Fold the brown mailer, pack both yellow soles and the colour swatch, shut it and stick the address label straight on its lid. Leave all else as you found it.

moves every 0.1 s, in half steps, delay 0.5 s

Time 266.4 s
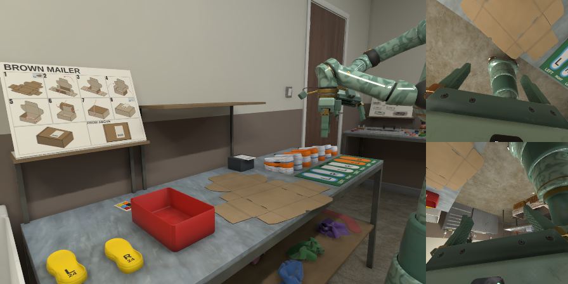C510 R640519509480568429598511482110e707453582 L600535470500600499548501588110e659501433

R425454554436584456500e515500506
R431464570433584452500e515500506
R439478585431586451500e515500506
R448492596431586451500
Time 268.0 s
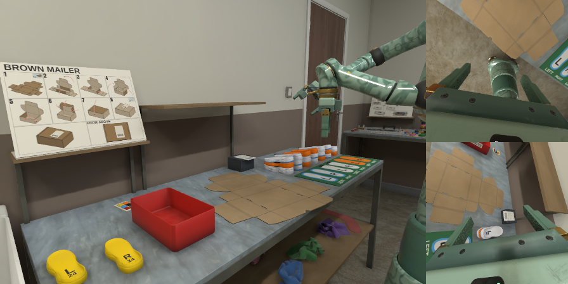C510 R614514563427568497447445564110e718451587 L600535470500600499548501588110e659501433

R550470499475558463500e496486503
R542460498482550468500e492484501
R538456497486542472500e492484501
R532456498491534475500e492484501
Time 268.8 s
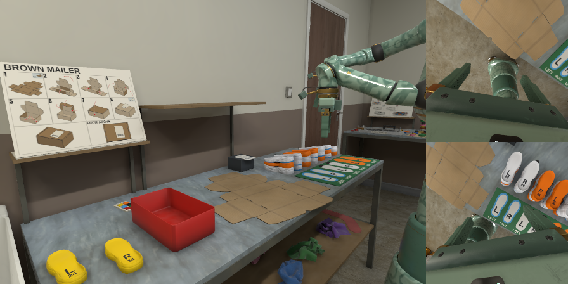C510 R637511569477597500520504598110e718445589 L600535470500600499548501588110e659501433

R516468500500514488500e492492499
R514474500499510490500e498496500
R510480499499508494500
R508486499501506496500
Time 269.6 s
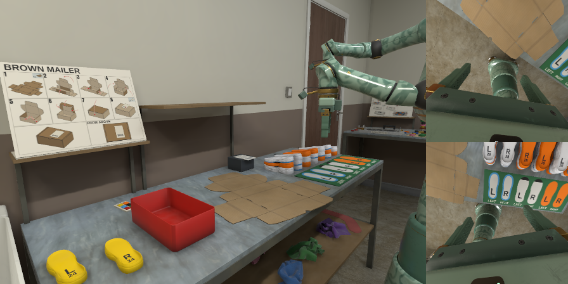C510 R646497569498600500547501588110e716441589 L600535470500600499548501588110e659501433

hold
L500498500
L493490507503502504500
L479472523507504509500e475494493
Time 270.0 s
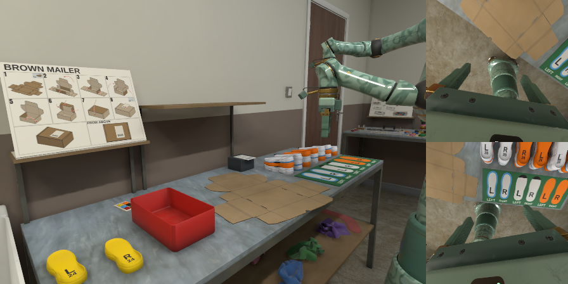C510 R646496569500600500548500588110e716440589 L600535470500600499548501588110e659501433

L463450541512508515500e454486488
L455430556515514518500e435478484
L454414567517518522500e421468480
L461404570517520522500e410458474
L472404564515524520500e401444465
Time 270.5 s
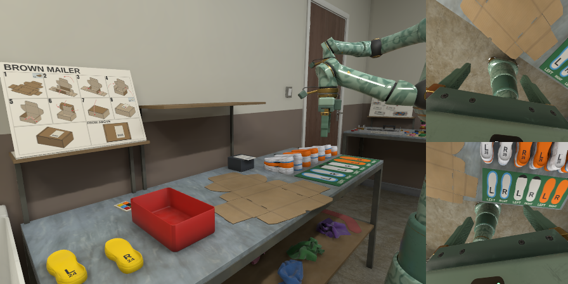C510 R646496569500600500548500588110e716440589 L598533472497600501549500587110e657500433

L484412548510524515500e395430457
L494426527505520509500e398416449
L498444500498514502500e406406442
L501464474493508495500e417398434
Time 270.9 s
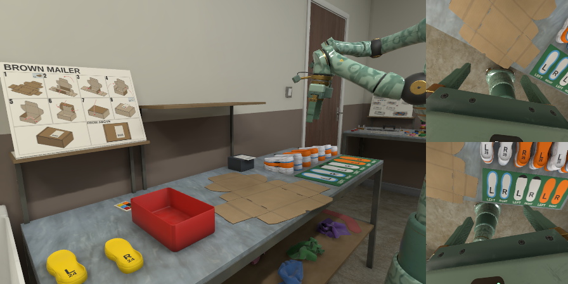C510 R646496569500600500548500588110e716440589 L589515486483598514560499580110e640494429

L499480446489498489500e432398430
L496488424486490484500e448400428
L497494414485482480500e463404430
L496496410487476480500e477416430
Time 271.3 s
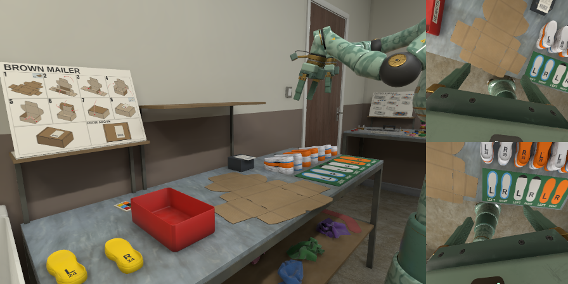C510 R646496569500600500548500588110e716440589 L586501493477595520570502571110e619476419

L499496413489472479500e488428437
L500496423491474481500e495442446
L502496439494478485500e499456460
L503496459496484488500e501472474
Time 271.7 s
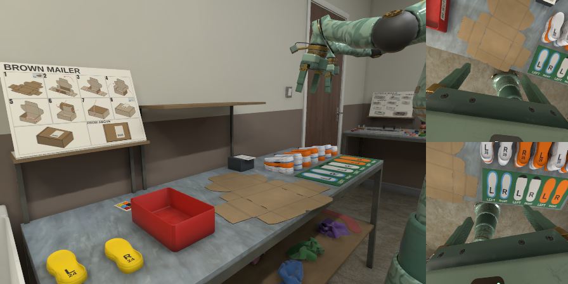C510 R646496569500600500548500588110e716440589 L586497478486599509567503575110e607455404

L501496480497492494500e500486488
hold
hold
L502500500
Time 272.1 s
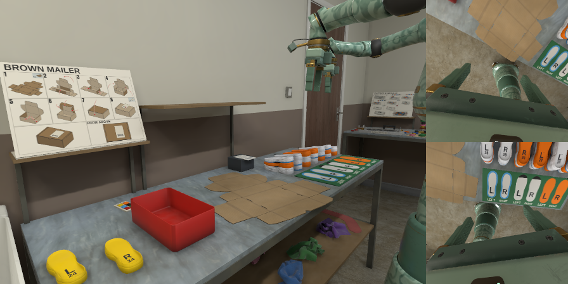C510 R646496569500600500548500588110e716440589 L586496462497600501552500586110e606443392

B501503498
B502509494
B503517489
B505524483
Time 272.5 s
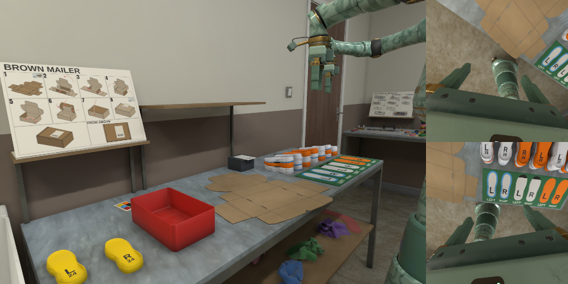C510 R646496569500600500548500588110e716440589 L586496460500600500549500587110e606441390

B507531479
B508538475
B509544471
B511549467
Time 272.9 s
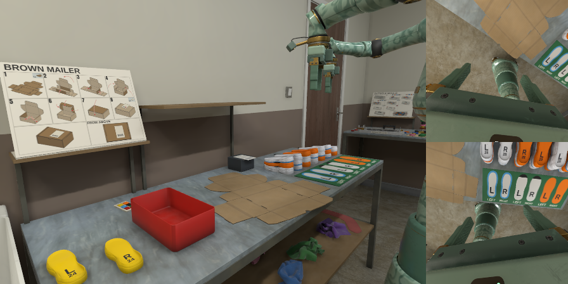C510 R646496568500600500550500587110e716440586 L584496460500600500550500587110e602441389

B513553463
B513556461
B513559460
B514562459
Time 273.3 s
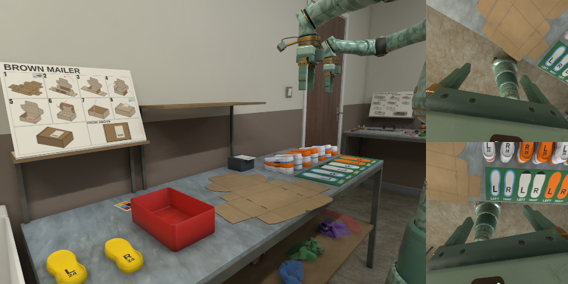C510 R643496560500600500556500583110e714440574 L573496457500600500556500583110e587441386

B515562458
B515561459
B514560460
B513558461
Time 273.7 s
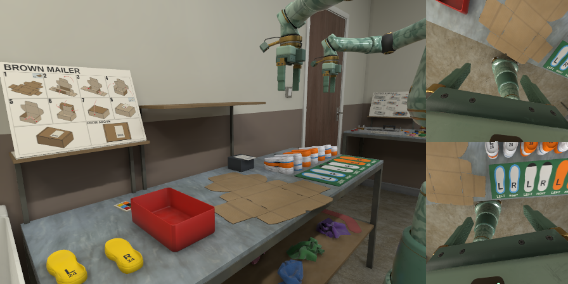C510 R638496550500600500565500576110e711440555 L557496455500600500566500576110e562441383

B512555462
B511551465
B511546469
B509540474
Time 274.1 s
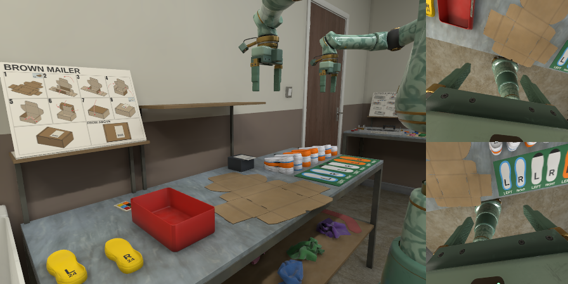C510 R631496539500600500574500567110e704440535 L538496455500600500574500567110e535441383

B507534477
B506527481
B504520486
B502513492
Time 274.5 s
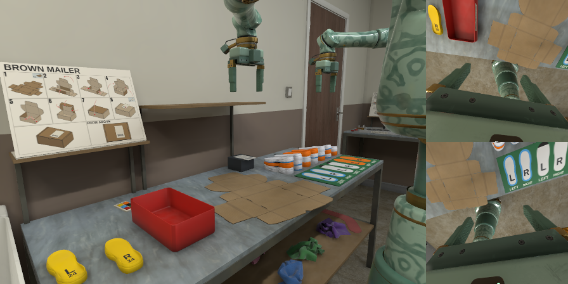C510 R623496529500600500581500558110e696440519 L522496457500600500582500558110e512441386

hold
hold
hold
hold
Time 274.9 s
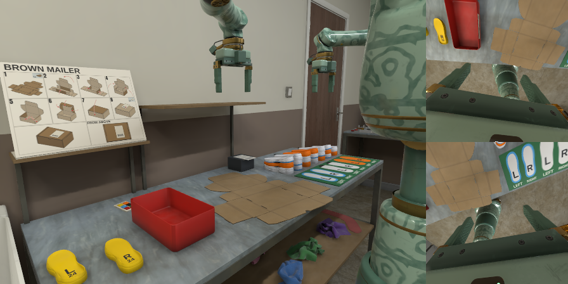C510 R620496526500600500584500554110e691440511 L515496458500600500584500554110e500441388

hold
hold
R500500498 L500502498
R502506500e500504500 L502506500e500504500
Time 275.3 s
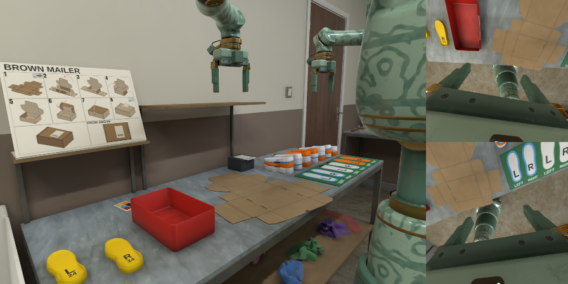C510 R620496526500600500584500554110e691440510 L515496459500600500585500553110e499441388

R502516500e500512502 L502514500e498510500
R500524500e500520502 L500522500e498518500
R500530500e500528502 L500530500e498526500
R500534500e500532502 L500534500e498532500
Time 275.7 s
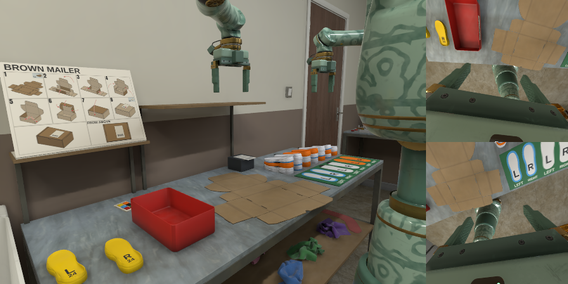C510 R620496526500600500584500554110e691440510 L514496458500600500585500553110e499441388

R502544498e500540502 L500544498e498540500
R500550500e500544502 L500550500e498542500
R500554500e498546502 L500554500e498544502
R500548500e500542502 L500548500e498544500
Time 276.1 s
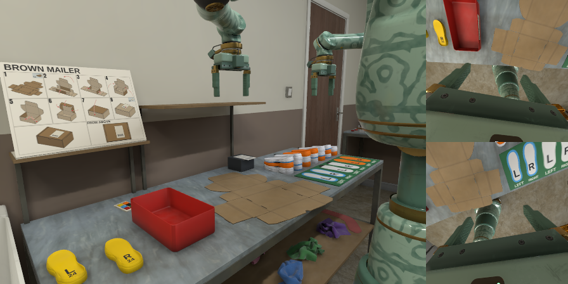C510 R620502526500600500584500554110e691444510 L515502459500600500585500553110e499445388

R500540498e500538502 L500540498e498540500
R500534498e500536502 L502534498e498534500
R502530498e501532504 L502532500e496532503
R502538500e501536504 L500538500e496536503
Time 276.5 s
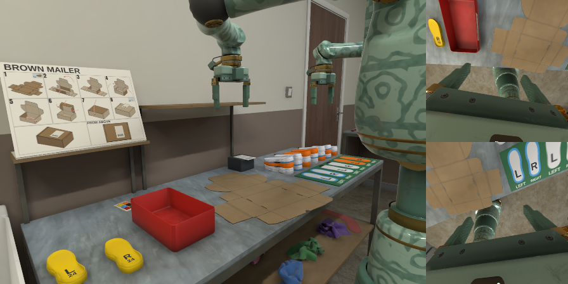C510 R620512526500600500584500554110e691454510 L515512459500600500585500553110e498454388

R500542500e501542504 L500542500e496540503
R500542500e501542504 L500542500e496542503
R500542500e501542504 L502542500e496544503
R502542500e501542504 L502540498e496542503
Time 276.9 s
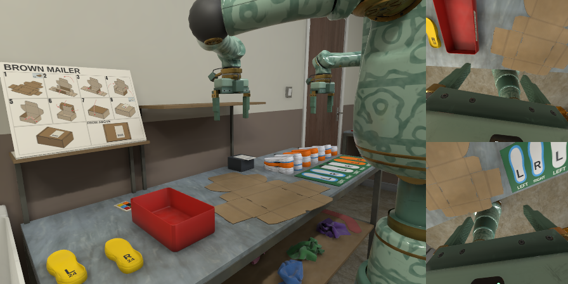C510 R620520526500600500584500554110e691462511 L515520459500600500585500553110e498462389

R502540500e501540504 L500538498e496538501
R500538500e499538504 L500538500e496536503
R500538498e499538504 L500538500e496538503
R500536498e501536506 L500536500e494536503
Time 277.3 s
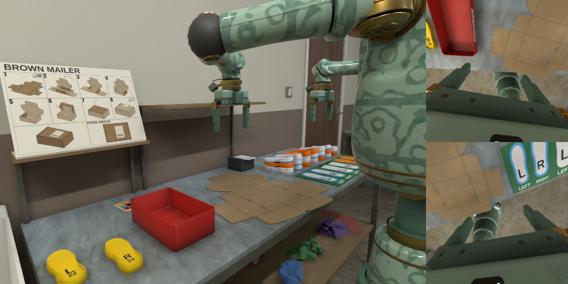C510 R620531526500600500584500554110e691471512 L515531459500600500585500553110e497471389

R500538500e501538506 L500538498e494538503
R502542500e499542506 L500544498e494542503
R500544500e501544506 L500544500e494544503
R500544498e499544506 L500544500e495544505
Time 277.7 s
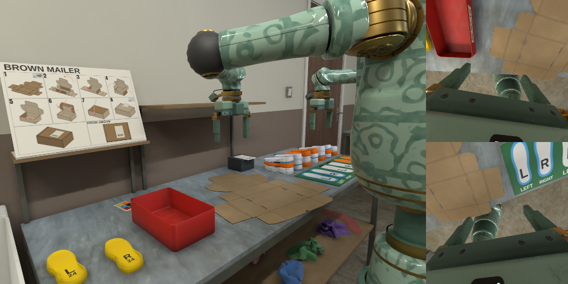C510 R620538526500600500584500554110e691479513 L515538459500600500585500553110e496479389

R502540498e501542506 L500540500e494542503
R502538500e501540506 L502540498e494540503
R500536500e499538508 L502536498e494538503
R500540500e499540508 L500540498e492540503
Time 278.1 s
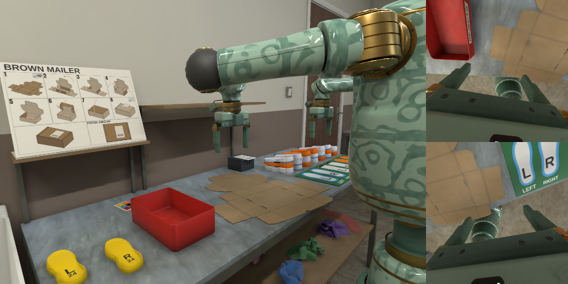C510 R620547526500600500584500554110e691488514 L514547459500600500585500553110e495488389

R500542500e499542508 L500542500e493542505
R500544500e499544508 L500544500e493544505
R500544498e499544508 L500542500e492542503
R502540498e501542508 L502540498e492542503
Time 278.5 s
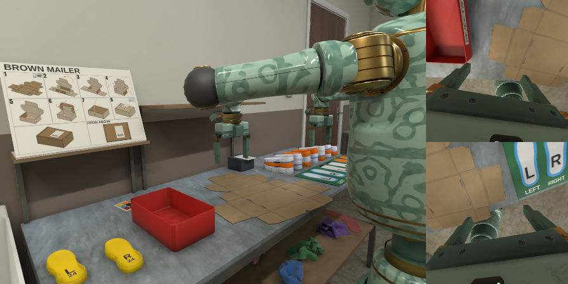C510 R620557526500600500584500554110e691497515 L515557459500600500585500553110e493497390

R502540500e501540508 L502540498e492540503
R500538500e501538508 L500538500e492538503
R500532498e499536508 L500532500e492534503
R500522498e501530510 L500524500e492530503
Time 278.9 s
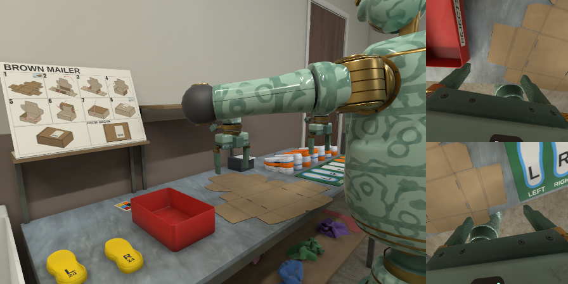C510 R620566526500600500584500554110e692506517 L514566459500600500585500553110e492506390

R502514500e501520508 L502516498e492522503
R502508500
hold
hold
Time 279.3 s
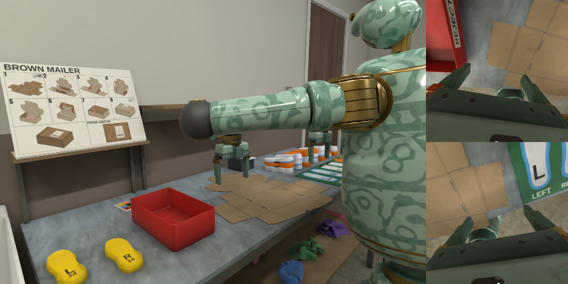C510 R620574526500600500584500554110e692514519 L514574459500600500585500553110e490514391

hold
hold
hold
R506506511500500500471 L486508500500500500471
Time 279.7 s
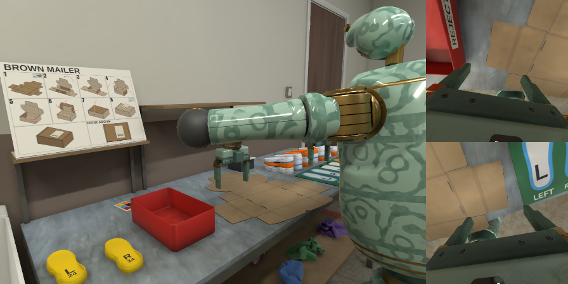C510 R620575526500600500584500554110e692517520 L515575459500600500585500553110e489517391

R512514529500500500460 L472518500500500500460
R516526546500500500460 L456532502500500500460
R520536556500502500460 L446542503500500500460
R519544550500502500460 L450550501500500500460
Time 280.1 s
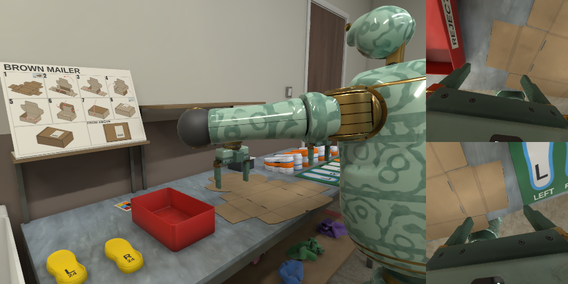C510 R620576526500600500584500554110e692517520 L515576459500600500585500553110e489517391

R517548540500500500464 L460556499502500500471
R513562522 L475568497
R509574509 L487576496500500502500
R506576501 L496574497
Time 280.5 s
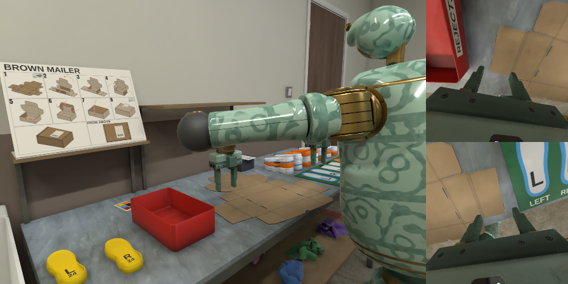C510 R623581535500600500585500553036e693520519 L506582459500600500585500553029e489520389

R504568499 L500568498
R502552500 L500552498
R500536498 L500536498
R500518498 L500518500
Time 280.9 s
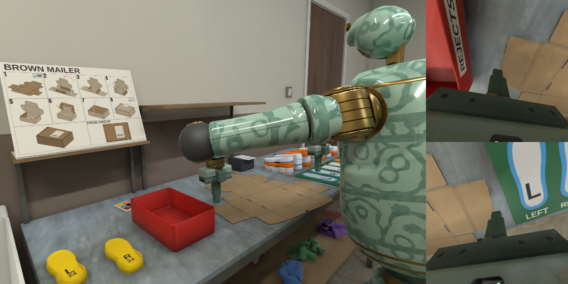C510 R626596541500600499585500553000e693526518 L500598459500600500585500553000e490527389

hold
hold
R494506497501500496500 L508512503498500502500
R487506492503500494500 L515508508497500506500
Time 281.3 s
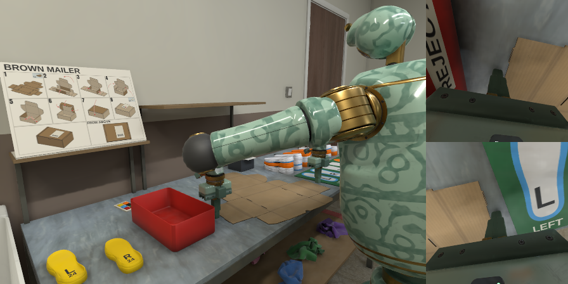C510 R626606541500600499585500553000e691531517 L500606458500600500585500553000e491532390

R480506488503500494500 L522506511497500504500
R478506489501500496500 L526506515498500502500
R483502490 L517502510
R487496492500500498500 L513496506500500500500
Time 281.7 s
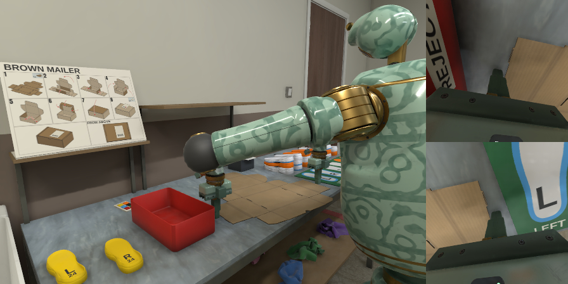C510 R626606541502600502585497553000e691531517 L500606458498600498585503553000e491532390

R485486492501500496500 L513486508497500504500
R485474490505498491500 L515474508493500509500
R482462486510498483500 L521462509490500515500
R476454483513500478500 L528454512487500520500
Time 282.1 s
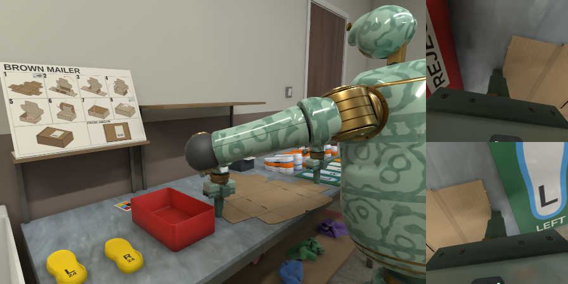C510 R624606540506600504585493553000e688531518 L502606460494600496584507553000e492532394

R469454480513500478500 L533454518485502522500
R467462478512498480500 L535462522487502520500
R469474480508498485500 L531474520492500515500
R476484485505500493500 L524484515497500506500
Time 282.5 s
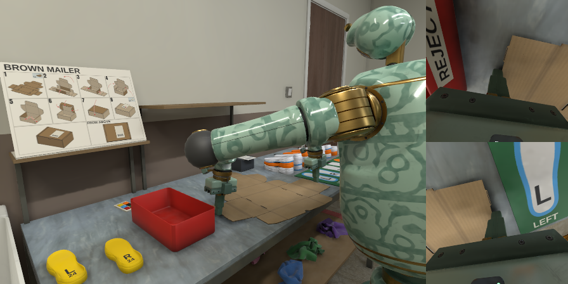C510 R624600539519597512583478552000e684529520 L502600460482598488582522552000e492529398

R493494495499500506500 L507494505505502495500
R509496505490498517500 L491496495512502484500
R510480511485500524500 L487478496515500476500
R500460514484500528500 L489458508519500473500
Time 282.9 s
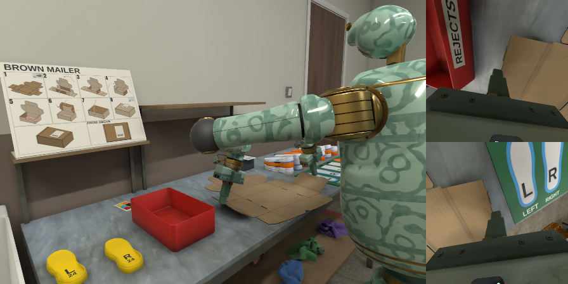C510 R620592537535591521577459548000e671523523 L506592462465591477577541549000e495523411

R470462530484500528500 L487460542519500473500
R438478547483500526500 L486476577517500474500
R412496550487500520500 L491496602513500478500
R401508543492500515500 L502510607510500485500
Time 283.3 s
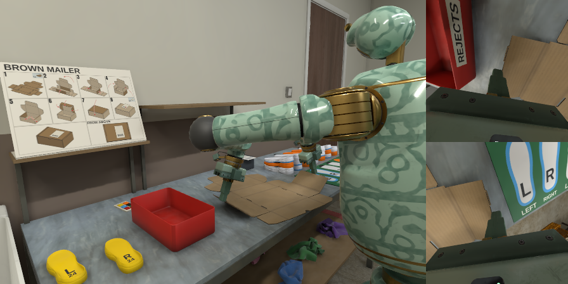C510 R621590538527595516580469551000e677522523 L505590462474595483580531551000e493522406

R409526526495500511500 L516524593507500491500
R425542510497500506500 L524540573505500495500
R452556500 L522558545
R475562495 L515562520
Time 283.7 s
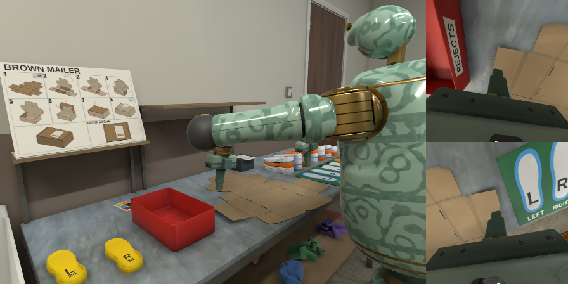C510 R609584547509600505584490553000e673522523 L502585476492600494584509553000e494523409

R491542495502500502500 L509540505
L504514499
hold
hold
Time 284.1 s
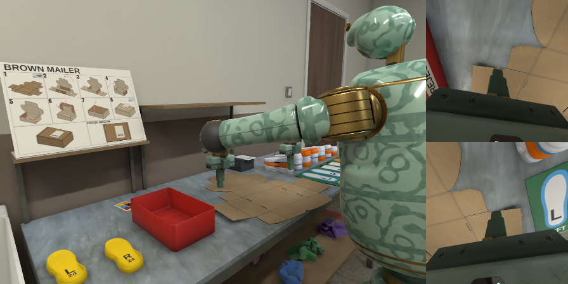C510 R593594550504600501585496553000e657528521 L506595493498600497584503553000e502529422

R498514500 L500514500
R498528500 L500528500
R498534500 L502534500
R498532500 L502532500
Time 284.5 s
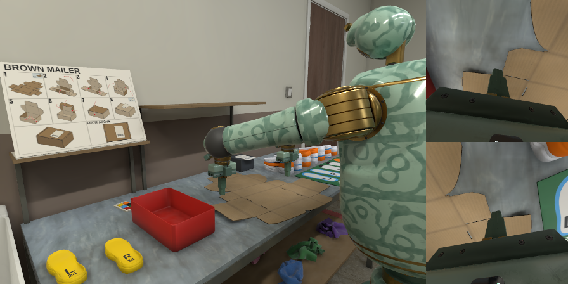C510 R592598550503600502585497553000e656531520 L507598493498600498584503553000e504531423

R496522497500498500500 L506522501
R491512493 L511514505
R487506490502500498500 L513506506500500502500
R482504488502500498500 L515502510499500504500
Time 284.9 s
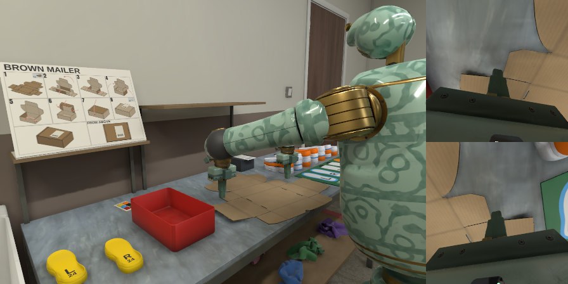C510 R591603550503600502585497553000e654534519 L507603493498600498584503554000e505534423

R485498490501500496500 L513496508499500504500
R489488491503500494500 L511486507497500504500
R485470490509500489500 L515468508491500511500
R480454485512498480500 L522454511488500520500
